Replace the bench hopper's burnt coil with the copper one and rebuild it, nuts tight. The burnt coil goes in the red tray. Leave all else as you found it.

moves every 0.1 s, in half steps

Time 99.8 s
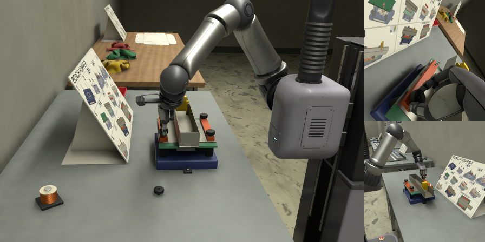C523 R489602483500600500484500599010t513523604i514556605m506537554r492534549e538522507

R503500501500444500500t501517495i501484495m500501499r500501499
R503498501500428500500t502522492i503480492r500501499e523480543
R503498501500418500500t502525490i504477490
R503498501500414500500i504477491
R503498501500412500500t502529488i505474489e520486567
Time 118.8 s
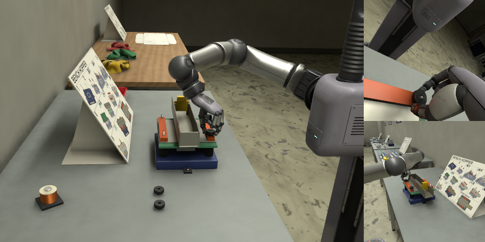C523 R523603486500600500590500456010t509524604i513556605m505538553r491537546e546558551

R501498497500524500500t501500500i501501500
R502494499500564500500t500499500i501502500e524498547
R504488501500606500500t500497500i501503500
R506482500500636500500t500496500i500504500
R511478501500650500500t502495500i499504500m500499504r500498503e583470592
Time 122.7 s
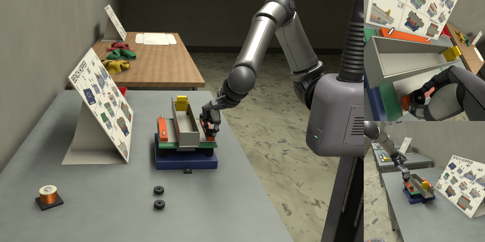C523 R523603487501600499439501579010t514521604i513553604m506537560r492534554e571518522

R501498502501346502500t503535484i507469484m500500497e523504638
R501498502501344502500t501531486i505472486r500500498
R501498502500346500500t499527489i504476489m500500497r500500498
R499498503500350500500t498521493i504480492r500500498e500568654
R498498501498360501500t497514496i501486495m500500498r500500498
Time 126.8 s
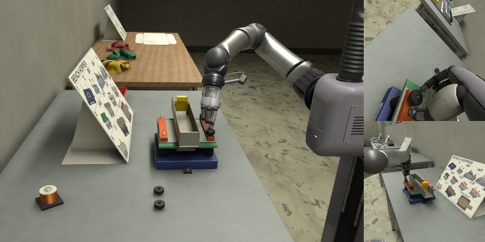C523 R524600487500600502468502405019t511517604i512561605m506538553r492537546e568545571

R503498497496618499500m500498506r500497505
R501498497498616501500m500499507r500498506
R502498499498616501500t501500500m500500505r500499505e555382387
R500498500500626500500m500501504r500500504e525420393
R498498501500640500500e482464409
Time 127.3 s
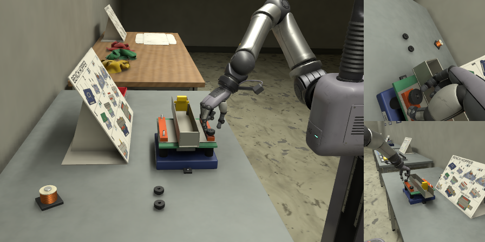C523 R525600487501600501408501462019t512517604i512561605m506537561r492534554e579522554

R497498499499650503500e460480399
R497498497499654504500r500500501
R499504496501656504500e468484359
R498512494501656502500
R496516495500656500500e460518372
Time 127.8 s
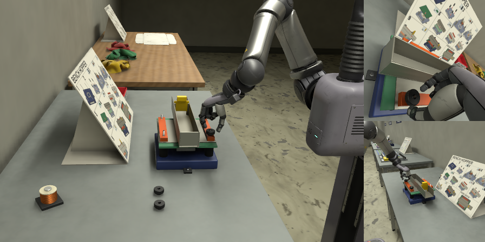C523 R524600487500600500417500556019t512517604i512561605m506537562r492534555e572518530

R495518497500652500500e462528386
R497512497502612499500
R501506496502564499500
R501502497
hold
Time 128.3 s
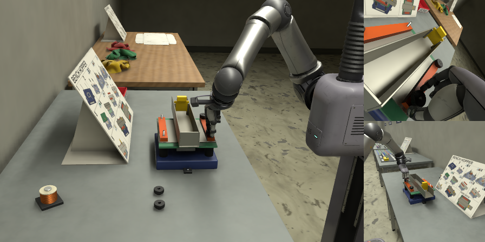C523 R523603486500600500487500599019t512517604i512561605m506537562r492534555e567522514

hold
hold
R502498499500496500500t500504500i500497500
R502498499500492500500
R502498499500486500500t500504500
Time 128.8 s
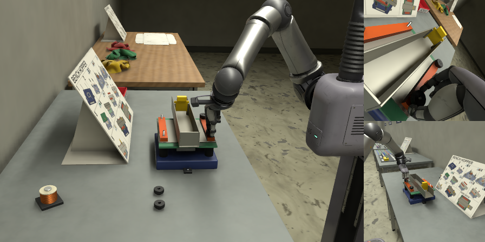C523 R523603486501600500485500599015t512520604i512559605m506537562r492534555e567522514

R503498501500476500500t500501500i500497500
R503498503500436500500t500499500e520482535
R504498505500394500500i500497500
R503498503500362500500t500501500i500501500e533476594
R503498503498350501500t501515497i502489497m500500499r500500499
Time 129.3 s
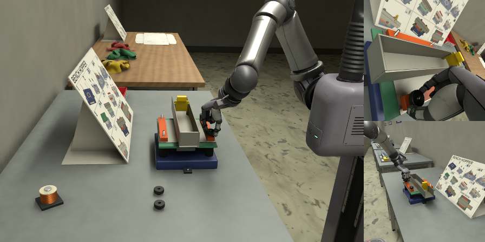C523 R523603487501600500430500572016t513518605i513557605m506537562r492534555e571518523

R500498500498346501500t503534487i505472487m500500497r500500498e521504639
R498500501498346501500t506547472i508460473r500500497
R497500499498348501500t507547468i509460469m500500497e506548656
R497498497499352503500t507545472i508460472m500500497r500500498
R499498496499362503500t507540476i508462476r500500498e493582631
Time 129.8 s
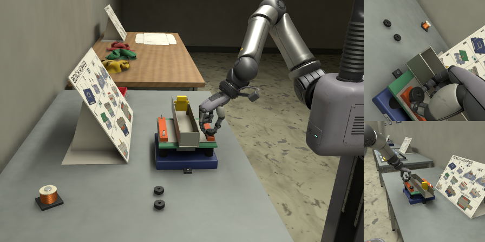C523 R523603487501600500404501471007t512526603i513555604m506537558r492534552e574524553

R497498497499374503500t506536480i507463479m500500497r500500498e481598614
R496498495499384503500t505532484i506466482r500500498
R496498495501386502500t504527488i506470486m500500498r500500498
R499500496501386502500t503522491i504475490m500500498r500501498
R501500496500380500500t502517494i503481493m500500498r500501498
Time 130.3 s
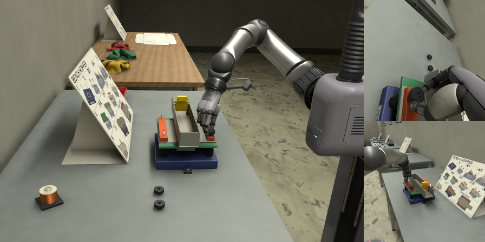C523 R522603487500600501458501409008t513525604i514555605m506537554r492534549e568543570

R501500497500368500500t501514496i502484495r500501498
R503500497498358501500t501513496i502484495m500501499e426572468
R503500497498350501500t501514496i503483495r500501499
R506500498497346499500t500516495i503479493
R506500500499342498500t500519493i504475490
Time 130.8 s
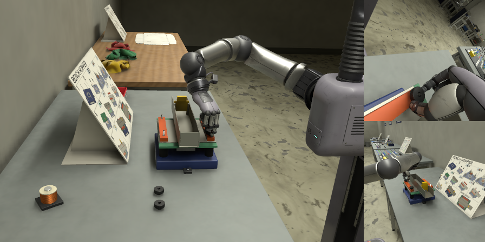C523 R522603486500600500556500417009t513525604i512557605m506538553r492536547e554557563

R509500503499360498500
R508500504500406500500t502518494i504477491
Rt506519493i501473488
Rt509523491i501472487
Rt510523492i503476490
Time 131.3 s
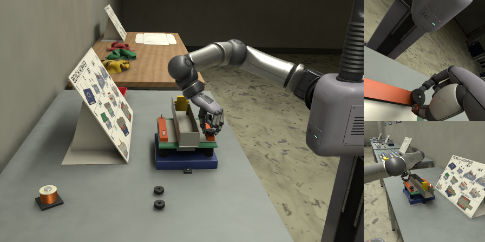C523 R523603485501600498590499457009t508525604i515555605m506538553r492536547e546558551

Rt510521492i502477490
R503498501500500500500t510520493i502479492
Ri500478491
Rt511520493
hold
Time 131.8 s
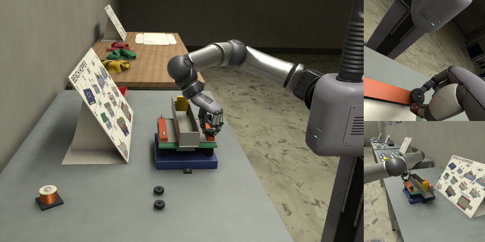C523 R523603485501600497590498457010t511524604i513554605m506538553r492536547e546559551

Ri503480492
hold
hold
R504500505503502501500t506520493
R502500506505512503500t503510497i502490497
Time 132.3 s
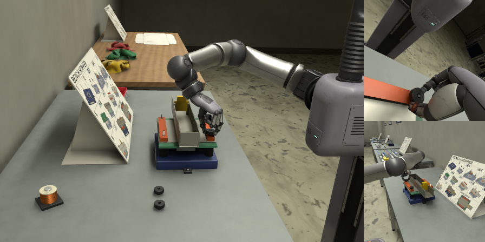C523 R523603485501600497590498456010t513523604i513554605m506538553r492536547e546559551

R503500508507528502500t500499500i500501500
R503496509507568502500t500498500i500502500
R504490507504610501500t501497500i500502500
R508482506503640501500t501497500i500502500e571476594
R509478501503652501500t500495500i500503500m500499503r500499502e583470592
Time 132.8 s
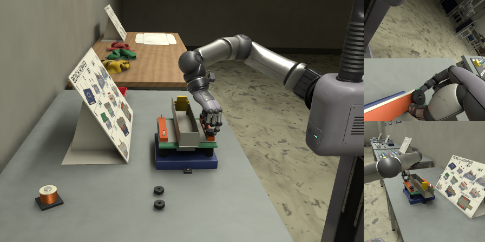C523 R523601487500600501547501412016t513520604i512560605m506538553r492536547e553556562

R508482499500652500500i500504500m500500505r500499504e586460575
R505490496498648501500r500499504
R505494496496636501500i501500500m499500505r500499505
R504496494496624501500m499499504r500499504
R503496495498618501500i500499500m500499504r500499504
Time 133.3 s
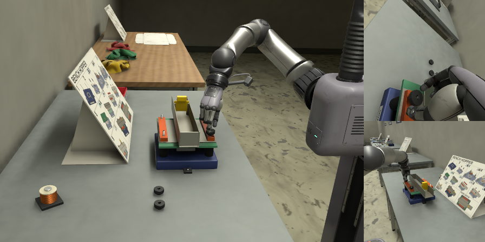C523 R524600487500600501450501413020t513517604i513562605m505537560r492534554e569543571

R501498497498616501500
R502498499498616501500
R500498500500622500500m500500501e540404392
R500498500500634500500e496448404
R497498499501646502500e463478407
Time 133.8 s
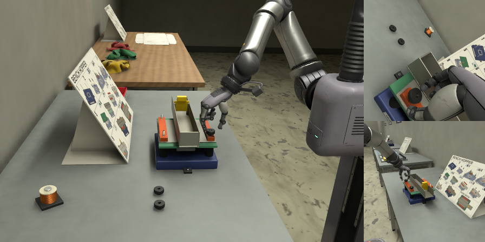C523 R525600487502600501401502484020t513517604i512562605m506537562r492533555e578521552

R497498499499652503500
R497500497501654504500e466482366
R498508494501656502500
R498514494501656502500e462510365
R497518497500656500500e463522377
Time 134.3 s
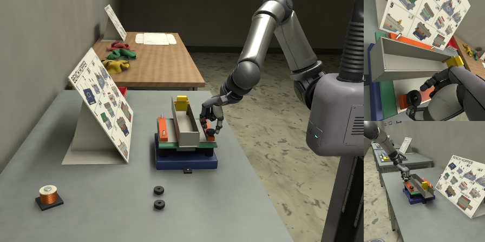C523 R523601487500600499443501582020t513517604i512562605m506537562r492533555e571519527

R497516497502632499500
R499510496502584499500
hold
hold
hold
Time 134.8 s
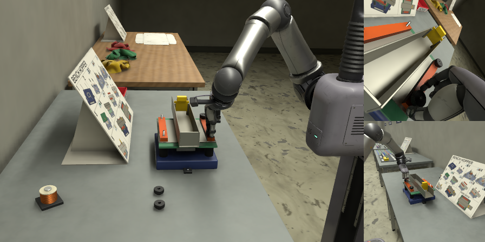C523 R523603486500600500488500599020t513517604i512562605m506537562r492533555e566522514

hold
R500498500500496500500t500503500i500497500
R500498500500492500500t500504500i500495500
R502498499500486500500t500504500
R504498499501474502500t500504500i500495500
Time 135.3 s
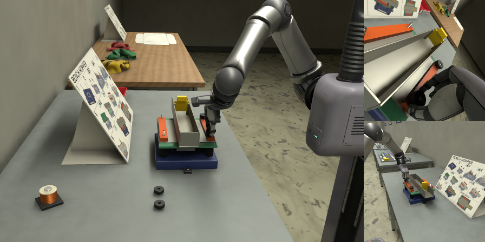C523 R523603486500600500482500598015t513519604i513558605m506537562r492533555e567522515

R504498501500436500500t500504499i501496499e518482536
R504498505500396500500t501521494i503480493m500500498r500501498
R502498506500364500500t504537482i507466481m500500497r500500497e530478597
R501498504498350501500t506546471i509459471
R501498502500344500500i509462473m500500497r500500498e523506640
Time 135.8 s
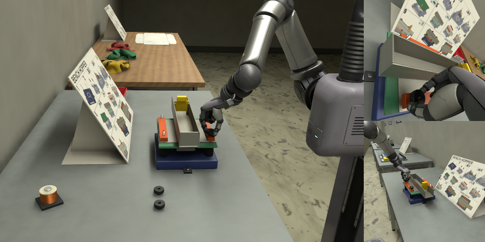C523 R523603487501600500417501555010t516522604i513553604m506537560r492534553e572518528

R499498503500344500500t504545472m500500497r500500498
R499498503500346500500t502541477i508464477r500500498
R497498503498350501500t500536482i507467482m500500497r500500498e502568653
R497498503499362503500t499529487i506472487r500500498
R496498501499374503500t497524491i504476491m500500497r500500498e480598616
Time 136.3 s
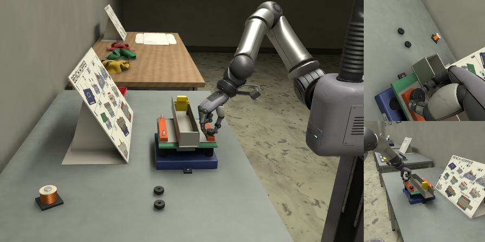C523 R523603487501600501412501453009t517524604i513555605m506537555r492534550e573527558

R496498501499384503500t496519494i503480493r500501498
R496500501498388501500t496515495i503483494m500500498
R496500501498386501500t497513496i502485495m500501498r500501499
R496500501497380499500t496509498i502488497r500501499
R496500499497370499500t497512496i503485495
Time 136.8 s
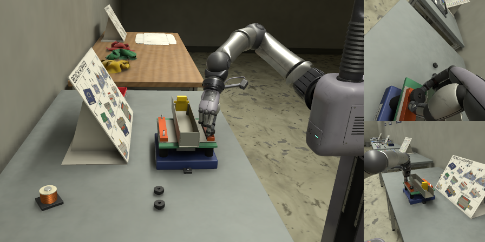C523 R523603486500600501476501403011t515524604i513556605m506538552r492535548e566547571

R496500499497360499500t498519493i504477491r500501499e426572468
R497500499497350499500t498520493i504475490
R499500498499346498500t499523491i502472488
R503500501499344498500t503530486i501465481
R501500502499362496500t503528487i505468484
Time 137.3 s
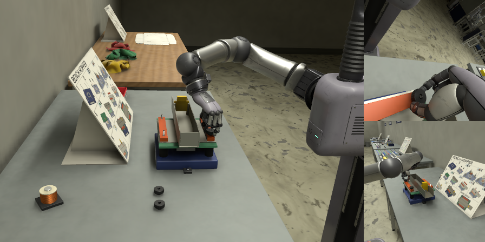C523 R523603486499600501573501432009t512525604i514556605m506538552r492536547e551557560

R501500502499408496500t503526489i505470486
Rt504524490i504472487
Rt503521492i504475489
Rt503518494i504478492
Rt502515495i503481493
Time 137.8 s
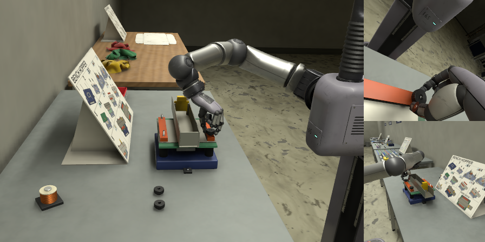C523 R523603486500600500590500456010t512524604i514556605m506538552r492536547e546558551

Rt502512496i503484495
R501500502500508500500t501505499i500493499
R500498500500522500500t501500500i500501500
R500496500502560499500t500499500i499502500e523500545
R503490501502602499500t500497500i499502500
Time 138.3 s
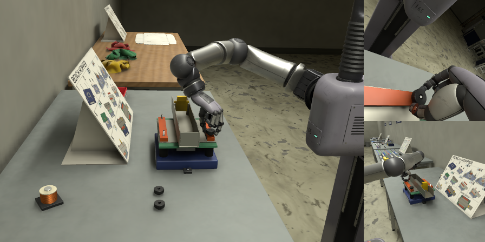C523 R523602486500600500584500446012t511523604i513558606m506538552r492536547e547558554

R506484500500634500500t501496500i500503500
R508478499500648500500t501494500i500503499m500499504r500499503
R508480499498650501500i500503499m500499505r500498505e585464579
R506486498497648499500i500502500m500500506r500498506e580456558
R505494496496638499500i500500501m500500505r500499505e571444531
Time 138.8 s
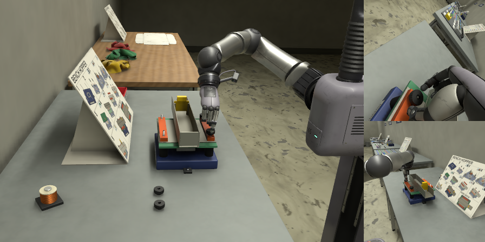C523 R524600487500600502488502401020t512517604i512563605m506537558r492534552e562552571

R504496494496630499500t500500501m500500505r500500504
R504496494496622501500
R503496495498620501500
R501498497498620501500
R500498500500626500500e527404403
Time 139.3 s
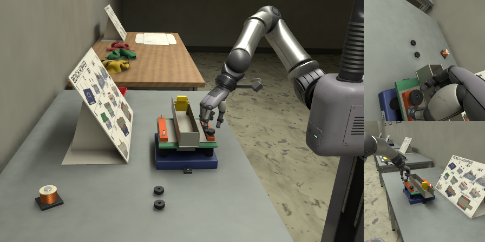C523 R525599486501600501415501447020t512517605i512562606m506537562r492534555e574531564

R498498501501638502500e503428394
R497498499499648503500
R497498497499654504500e488450355
R499502496501654504500
R499508496501656502500e474488353
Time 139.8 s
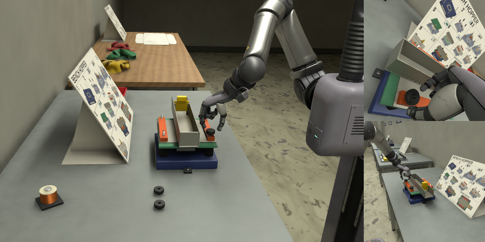C523 R524600487501600500413500549020t512517605i512562606m506537562r492534555e574518538

R496514495500654500500e463510365
R494518496500654500500e462524378
R496516495502632499500
R499510496503584501500
hold
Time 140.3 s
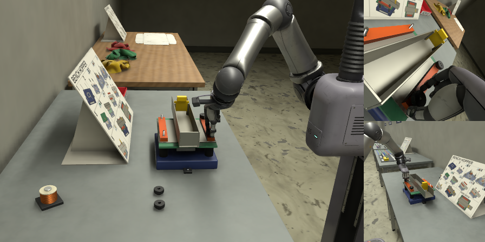C523 R523603486500600500485500599020t512517605i512562606m506537562r492534555e568522514

hold
R502498499500502500500
hold
hold
R500500500500496500500t500504500i500494500
R500498500500494500500t500506500i500493500
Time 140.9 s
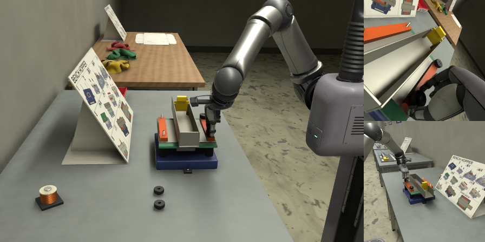C523 R523603486500600500486500599017t512519605i512560606m506537562r492534555e567522513

R503498501500488500500i500493500
R504498501500474500500t501505499i501493499
R505498503500436500500t501514496i502486495m500500498r500500498e521482537
R503500503498394501500t501517495i503484494m500500497
R501498504498364501500t500515496i502488496r500500497e532476597
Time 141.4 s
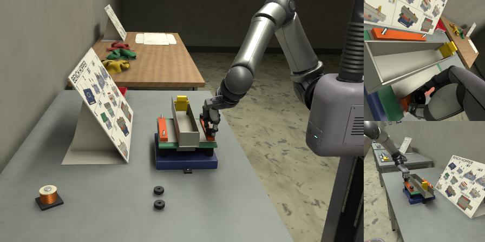C523 R523603486500600500448500585011t514521605i513553605m506537560r492534554e570519518

R501498504500350500500t500519494i503485495m500500497
R501498504500344500500t501524492i503481493r500500498e521502639
R501498502500344500500m500500497r500500498
R499498503500346500500t500523492r500500498e507548660
R499498503501350502500t499520493i501482493m500500497r500500498
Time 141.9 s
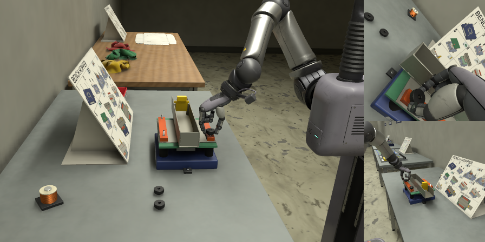C523 R523603486501600500400501492010t515522604i514554605m506537556r492534550e574520545

R499498503499360503500t498518494i501483494r500500498e490588640
R499498503499374503500t498516495i502484494m500500498r500501498e479600621
R497498503498382501500t497514496i503485495m500501498r500501498
R494498502498386501500t497513496i503485495
R496498501498386501500r500501499
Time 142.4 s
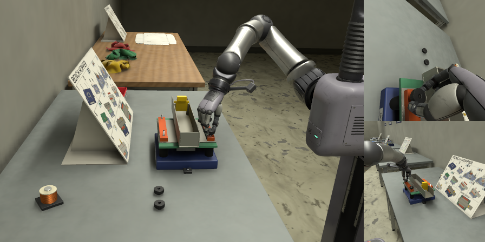C523 R523603486501600501445501417011t515523604i514556605m506538553r492535548e570539568

R496500501498382501500t497515495i502482493
R496500499498370501500t497517495i502480493r500501499
R496498499497358499500t498519493i503477491e426570468
R497498499497350499500t498522492i505474489
R497498499497346497500t498520493i505475490
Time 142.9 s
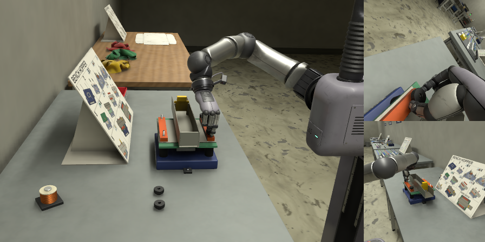C523 R523603486499600502537502407010t515525604i512556605m506538553r492536547e557555567

R500498500497344497500i504476491
R501498502497362497500t497519493
R501498502499408498500t498517494i504477492
R501498502499454498500t499516494i504479492e481510468
Rt500514495i504480493
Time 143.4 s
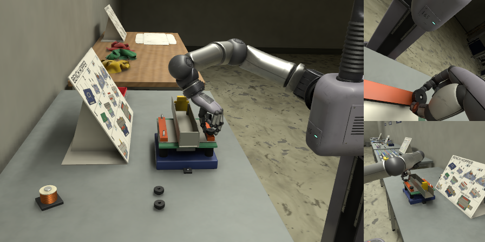C523 R523603486500600500590500456010t511524604i513556605m506538553r492536547e546558552

Rt500513496i503481494
Rt502515495i503479492
Ri502480493
R500498500500508500500t501507499i501491498
R500498500500522500500t500499500i500501500
R500494500501560502500t500498500i501502500
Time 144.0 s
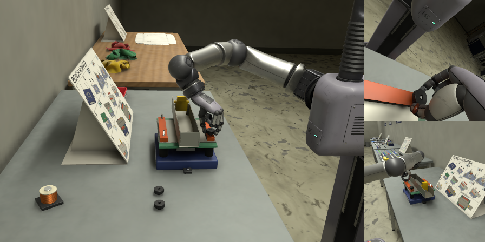C523 R523602486500600500588500453011t510523604i513557606m506538553r492536547e546559552

R502490499503602501500t501497500i501503500
R506482500502636499500t500496500i500503500
R510478499499650498500i500502500e581472593
R508482499497650499500e586466581
R506488498496646501500t501498500m500499504r500499503e580458558
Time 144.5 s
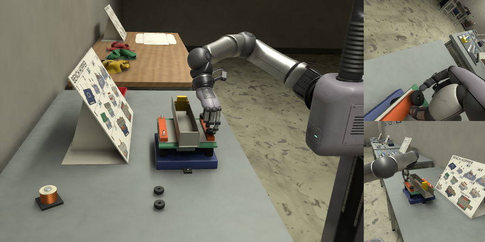C523 R524600487500600502519502402018t510519604i514561606m506538553r492536547e559553568

R505492496496638501500t502498501i499500500m500498506r500498505
R504494494496630501500m500499506r500498505
R503496495496624501500m499500505r500499505
R501498496498620501500
R501498497498620501500t501500500m500500503r500500503
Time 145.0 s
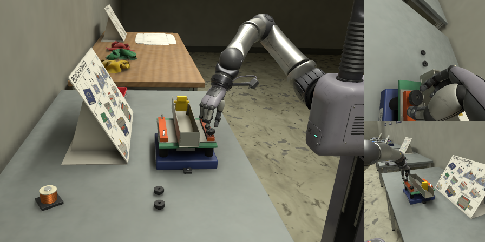C523 R524599487500600501432501427019t512517605i513562606m505536560r492534554e573536567

R499498498498624501500m500500502e532404399
R500498500498636501500e495440403
R497498499499648503500e476458390
R497498499499654503500
R499502496501656502500e477468354
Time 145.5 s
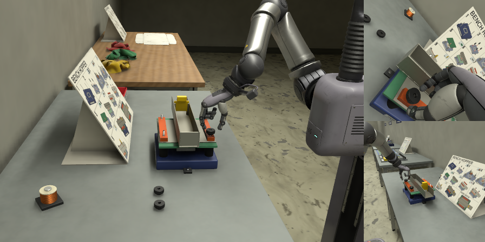C523 R524599487501600500401501517019t512517605i513562606m505536562r492534555e574521545

R498508494501656502500
R496514495503656501500e463508365
R495518497502654499500e463522377
R497516497502630499500
R499508496500584500500
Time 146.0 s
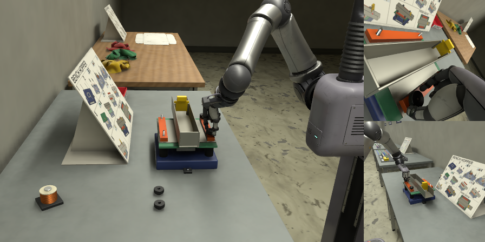C523 R523602487501600500471500596019t512517605i513562606m505536562r492534555e567521518

hold
R502500499
hold
hold
R499500498500496500500t500504500i499496500
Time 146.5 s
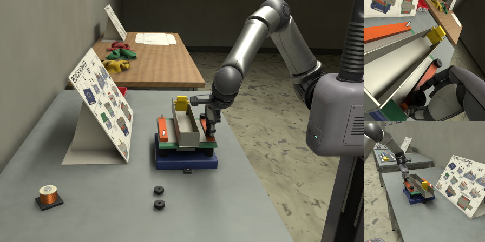C523 R523602486500600500487500599019t512517605i513561606m505536562r492534555e566523515

R500498500500492500500t500506500i499494500
R502498499500486500500i500494500
R504498501501476502500t500507498i501493498
R505498503501436502500t502518494i503483494m500500498r500500498e518482534
R504498505500394500500t502519494i503483494m500500497
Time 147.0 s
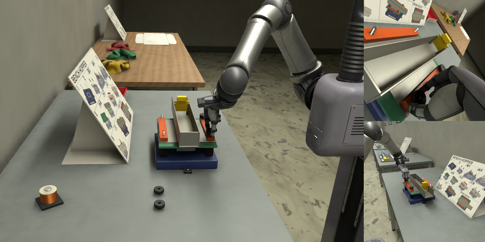C523 R523603486500600500465500594011t514522604i513554605m505536561r492534554e568521517

R504498505500362500500t502526490i504477490r500500497e530478597
R501498504500350500500t502535484i505470484m500500497
R499498504500346500500i505471485m500500497r500500498e523508640
R499498503500344500500r500500498
R499498503500346500500t500531486i505473487m500500497r500500498
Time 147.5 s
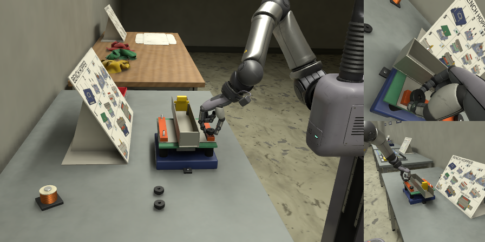C523 R523603486501600500401501514010t516523604i514553604m505537557r492534551e573520541

R499498503499350503500t499527489i504477490r500500498e502570653
R499498503499362503500t498523491i503480492m500500498r500500498
R497498503499374503500t497520494i503482494m500500498r500501498e483598615
R496498501499382503500t497516495i503484495
R496498501498386501500t496514496i503485495m500501498r500501499
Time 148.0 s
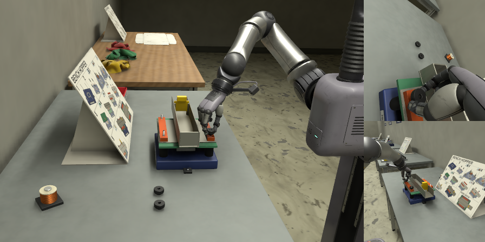C523 R523602486501600501432501427010t515524604i513556605m505537554r492535548e571536566

R494498502498386501500t496512496i502486496r500501499
R494498502498380501500i502487496
R496498499498370501500t497516495i502482494e437584496
R496500499497358499500t498520493i504477491
R497500497497350499500t498521492i504475490
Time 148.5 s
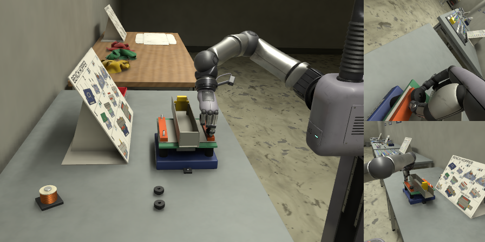C523 R523602486499600502516502401009t514525604i516557606m505538553r492536547e560553570

R499498498497346497500t498521492i503474489
R502498499497344497500t501526489i502469485
R501498502497362497500t501525490i504471487e437520407
R500498500499408498500t502523491i504473489
R500498500499454498500t502520492i504476490
